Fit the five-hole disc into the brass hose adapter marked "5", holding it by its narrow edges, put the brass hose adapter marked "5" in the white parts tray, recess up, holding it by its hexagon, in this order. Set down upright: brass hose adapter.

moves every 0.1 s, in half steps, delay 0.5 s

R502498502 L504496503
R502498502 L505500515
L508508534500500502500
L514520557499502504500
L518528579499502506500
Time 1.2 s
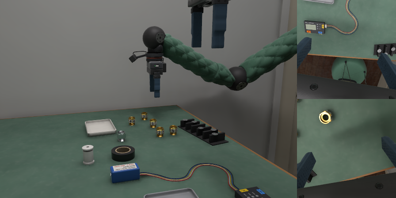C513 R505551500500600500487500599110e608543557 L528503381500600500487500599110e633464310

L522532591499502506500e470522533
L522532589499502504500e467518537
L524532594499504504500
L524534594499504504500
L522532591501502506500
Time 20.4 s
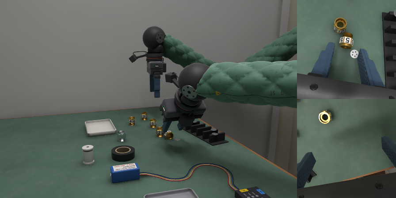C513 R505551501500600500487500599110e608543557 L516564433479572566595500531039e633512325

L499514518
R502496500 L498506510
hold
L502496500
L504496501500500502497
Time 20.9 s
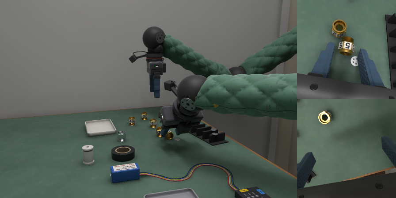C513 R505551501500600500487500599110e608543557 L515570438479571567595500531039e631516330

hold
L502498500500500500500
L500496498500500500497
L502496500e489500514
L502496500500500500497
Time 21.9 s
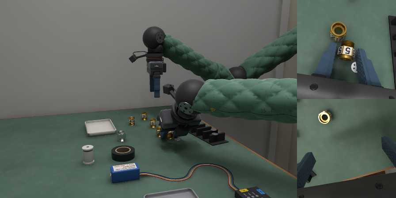C513 R505551501500600500487500599110e608543557 L514572440478571567595500531030e630516331

hold
hold
hold
L507480485
L511466472498500500500
L508468469489504502500
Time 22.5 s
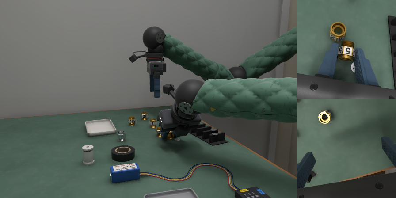C513 R505551501500600500487500599110e608543557 L514572440478571567595500531027e630516331

L502478480479510504500
L498488487473514505500
L497496493469516504500
L497498495467516504500
L497496495466516506500e462464532
L497496493468514506500
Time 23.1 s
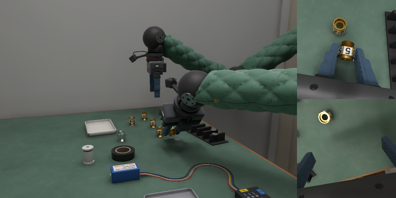C513 R505551501500600500487500599110e608543558 L515567434479575562596504527027e630511327

L495496493468514506500
L495496493466516506500
L495496495466516506500e462468542
L493496495469514504500
L493494495469514504500
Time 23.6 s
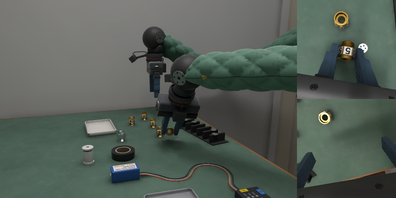C513 R505551501500600500487500599110e608543557 L514567432482590540598515510027e623500331

L493494493466516506500
L495496493466516506500
L493494493466516506500
L493494493468514506500
L493492495468514506500e471478548
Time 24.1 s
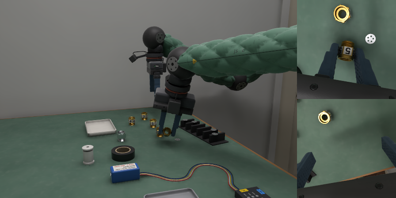C513 R505551501500600500487500599110e608543557 L511567430481597514597520490027e615491339

L493494493469516504500e471478550
L493492495468516506500
L493494495466514506500
L493492495466514506500
L495492493468514506500
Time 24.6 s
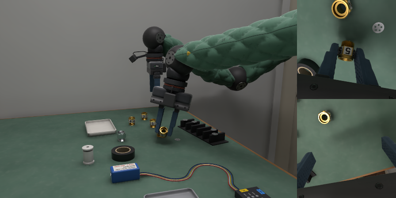C513 R505551501500600500487500599110e608543557 L509567429476596489594520471027e610484345

L495492495469516504500
L495492495469516504500
L495494495468514506500
L495494495473512505500
L496502497481510505500
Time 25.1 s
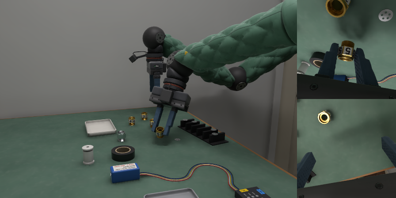C513 R505551501500600500487500599110e608543557 L506566427467588464587513453027e604477355

L494510497489506502500
L498520498494502501500e492520531
L500522500
L502518500
L502510498
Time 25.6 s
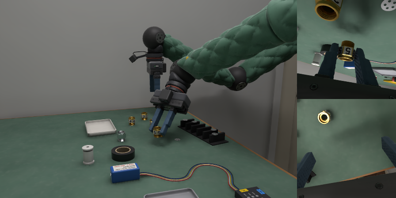C513 R505551501500600500487500599110e608543557 L504565426457572446579502439027e600473364

hold
hold
L502498498
hold
hold
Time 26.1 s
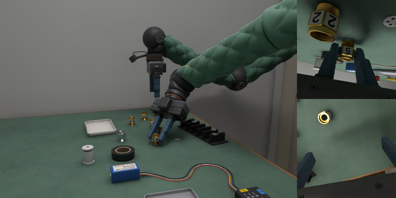C513 R505551501500600500487500599110e608543557 L503571426456571445578500438027e599475367

hold
L502498498500500500513
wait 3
L509486506
L517470517
L526464523505502497495
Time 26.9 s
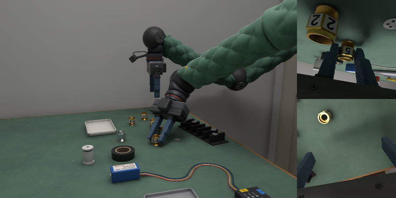C513 R505551501500600500487500599110e608543557 L503571426456571445578500438039e599476367

L530470524512502490500
L529480518519500485500
L524490513524500480500
L523498508529502477496
L521498506529502477500e510516477
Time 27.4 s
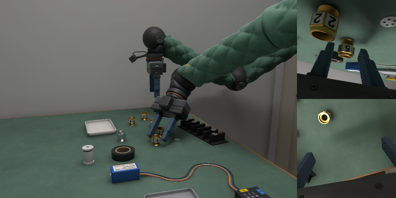C513 R505551501500600500487500599110e608543557 L505568428456571445578500438040e599474367

L523496506529502477500
L523494508529502477500
L523496508529502477495
L523498506528502479500
L523496508526502480500
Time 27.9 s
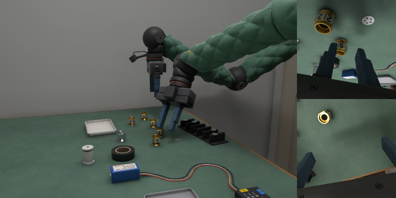C513 R505551501500600500487500599110e608543557 L512565433469587462577500436031e603474357

L521494506524502480500
L517496505519502483500
L511496504512502490500
L508496501507500495500
hold
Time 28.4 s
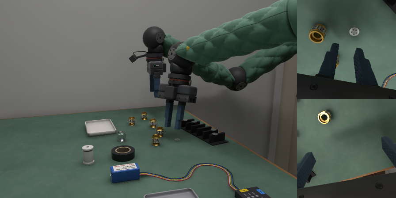C513 R505551501500600500487500599110e608543557 L517564435487598485576500435026e606478351

hold
hold
L504518499
L504538499e491526525
L502540498
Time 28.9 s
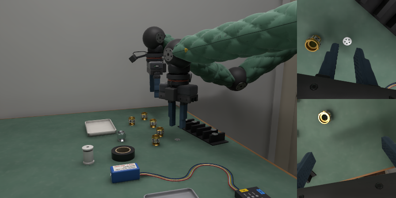C513 R505551501500600500487500599110e608543557 L521564437500600500575500434026e608482347

L500530498500502500500
L502524498
L504518501
L504508501
L504504499500500500497
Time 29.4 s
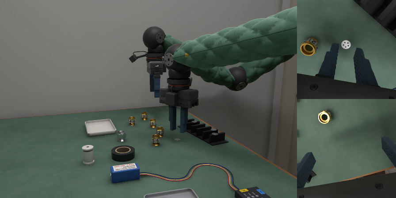C513 R505551501500600500487500599110e608543557 L521569437500600500575500434026e608485348

hold
hold
L502504500500500500497
hold
L504504501500500500497
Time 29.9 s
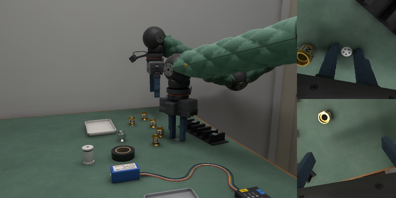C513 R505551501500600500487500599110e608543557 L521574436500600500575500434026e608487349

hold
L502504498500500500497
hold
hold
L502504498500500500496
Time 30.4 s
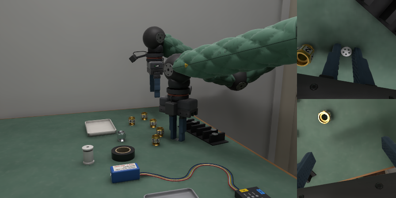C513 R505551501500600500487500599110e608543557 L521574436500600500575500434020e608487349

L502504500500500500508
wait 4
L512504492
L519502485
L526504480
L527502476
L529504477
L526502478
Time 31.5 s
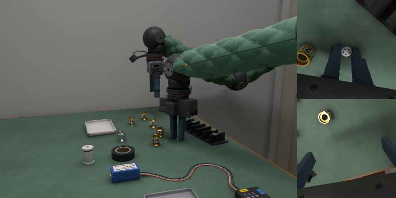C513 R505551501500600500487500599110e608543557 L521574436500600500575500433017e609487348

L524502480
L524502480e508504489
L524502478e506502491
L524502478
L524502480
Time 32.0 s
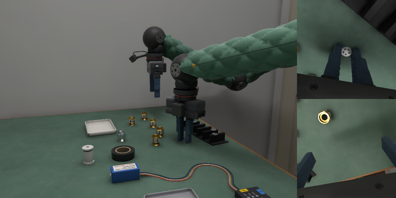C513 R505551501500600500487500599110e608543557 L527574432500600500575500434017e612487342

L524502480
L524502480
L524502480
L522502480
L522502480
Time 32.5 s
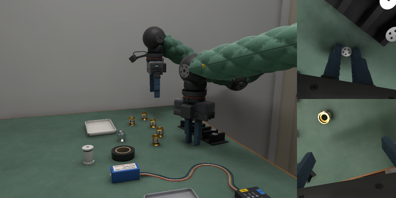C513 R505551501500600500487500599110e608543557 L532574427500600500575501434017e616486335

L524502482
L524502480
L524502480
L524502482
L522502482
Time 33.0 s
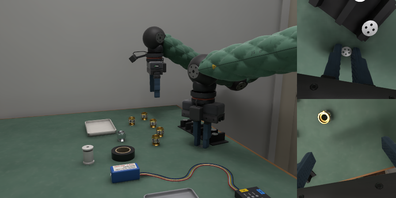C513 R505551501500600500487500599110e608543557 L538574422500600500575500433017e619486330

L519502483500498500500
L514502490500492500500
L507502495500486500500e495502507
L504502499500476500500
L504502499500468500500
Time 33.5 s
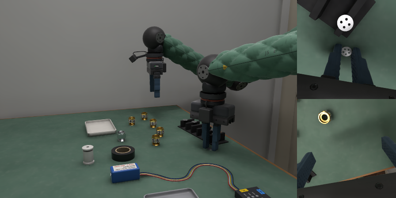C513 R505551501500600500487500599110e608543557 L543574417500600500575500434017e624485324

L504502501500468500500
L504502503500466500500
L503502505500464500500
R502498500 L501502504502464500500
L501502504502466500500
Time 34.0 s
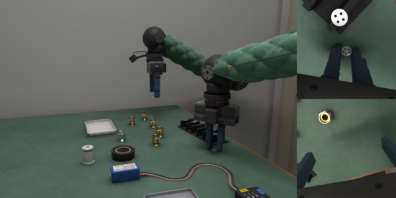C513 R505551501500600500487500599110e608543557 L544574416500600500584500445017e625485323

L499502504500466500500
L501502504500466500500e491512515
L499502504500466500500
R502498500 L500502502500466500500
L500502502500464500500
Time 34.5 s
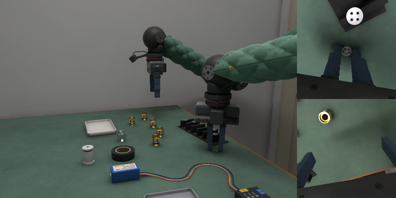C513 R505551501500600500487500599110e608543557 L545574415500600500597500478017e626487322

L498502500500468500500
R502496500 L498502500500474500500
L500502498500480500500e494506509
L503502496500488500500
L512502500500494500500
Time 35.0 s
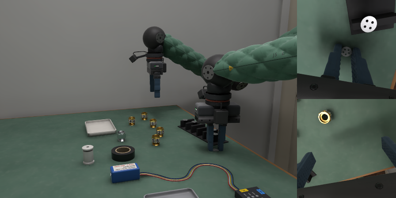C513 R505551501500600500487500599110e608543557 L545574416500600500600500510017e626489323

L522502502
L527502507
L531502510
L533502510
L531502510
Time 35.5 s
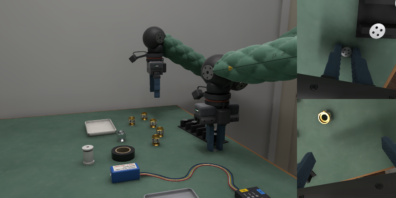C513 R505551501500600500487500599110e608543557 L545574416500600500597500524017e626489323

L529502509
L531502510
L529502509
L529502509
L529502509e497504504
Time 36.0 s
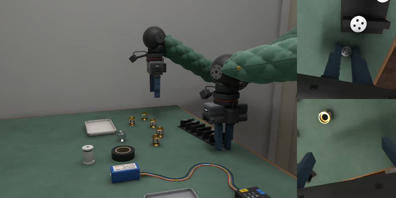C513 R505551501500600500487500599110e608543557 L551574417499600500597501525017e628489320

L529502509
L529502509
L525502509
L517502505
hold
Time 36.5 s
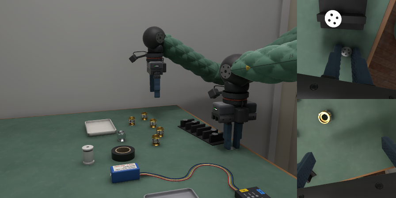C513 R505551501500600500487500599110e608543557 L559574419499600500597501525017e630489318

hold
hold
L508502503500498500500
L513502504
L517502505500498500500
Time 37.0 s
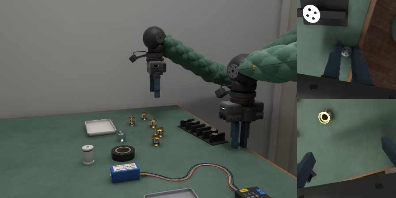C513 R505551501500600500487500599110e608543557 L563574420500600500597500525017e631489317

L520502504
L520502504
L516502503500498500500
L508502501
hold
L500502500499500506500
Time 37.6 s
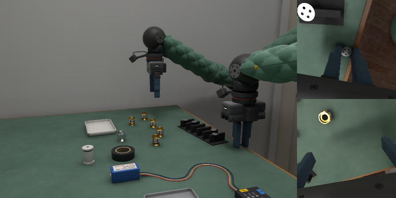C513 R505551501500600500487500599110e608543557 L565574421500600500597500526017e631490317

L500504500496500513500
L500504500495500517500
L500502500495500517500
L494494497
L489484496499500504500
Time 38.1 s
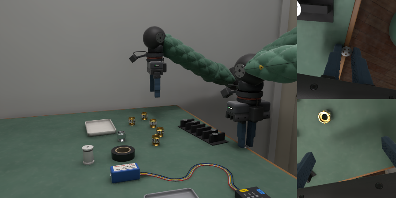C513 R505551501500600500487500599110e608543557 L568574422499600500596501527017e632490316

L486472497500500500500e491488506
L486464497501500496500e488484508
L482444497504500489500e486476508
L474428497506498481500e479472514
L447442500505488483500e468484531
